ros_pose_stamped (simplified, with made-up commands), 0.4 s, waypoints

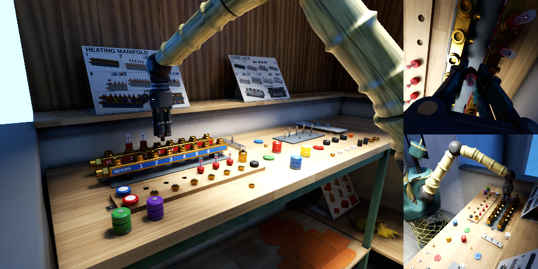R 749 -553 1017, -1 1 -100, 62 -79 -2, 20. Base. Camera 555 281 1218, 6 -97 -25, -100 -6 0
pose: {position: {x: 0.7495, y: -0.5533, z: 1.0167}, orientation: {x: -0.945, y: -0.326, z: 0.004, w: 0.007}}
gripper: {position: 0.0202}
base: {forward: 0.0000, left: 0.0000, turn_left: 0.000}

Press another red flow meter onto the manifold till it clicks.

pose: {position: {x: 0.7795, y: -0.5929, z: 1.0036}, orientation: {x: -0.945, y: -0.327, z: 0.004, w: -0.001}}
gripper: {position: 0.0003}
base: {forward: 0.0001, left: 0.0000, turn_left: -0.001}
